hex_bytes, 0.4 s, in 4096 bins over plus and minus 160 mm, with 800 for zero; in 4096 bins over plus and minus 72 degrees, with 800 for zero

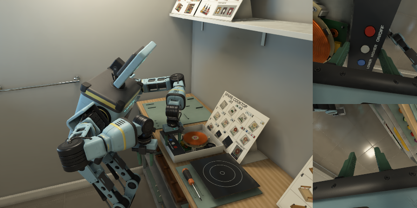R -79 704 885, 0 100 1, 98 1 -22, 44. L 65 787 1165, -1 100 1, -96 0 -29, 69. Base. Camera 855, -2 42 91, 100 4 0

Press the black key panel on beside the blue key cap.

8008008008008008009968088058A6800800800792800800800
